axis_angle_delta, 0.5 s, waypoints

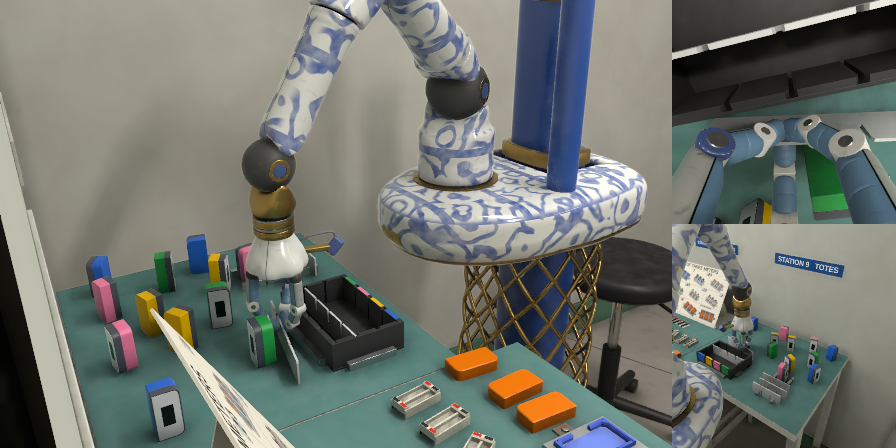R 486 137 39, 0 0 -100, 68 74 0, 0, tips 0 -6 145, 5 2 145, -8 5 145. Base. Camera 791 946 553, -41 -83 -38, -89 46 -4

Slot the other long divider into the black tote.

position: -0.1 0.0 3.8; rotation: 0.09 -0.01 1.00 0.2; gripper: 4.5; thumb: 0.0 2.9 -2.4; index: -3.6 -2.0 -3.9; middle: 3.6 -2.2 -3.7
base: 0.0 0.0 0.0
